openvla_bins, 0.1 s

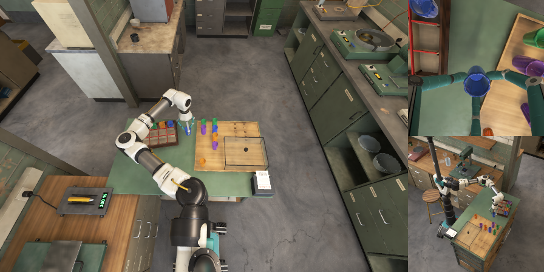R -116 -45 1150, 0 53 85, 97 20 -13, 36, tips 0 -24 198, 22 13 199, -21 12 199. Base. Head -88 58. Camera 1079, 0 -52 -85

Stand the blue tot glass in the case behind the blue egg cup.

111 124 131 128 128 128 32 128 128 128 128 128 128 128 128 128 128 128 128 128 128
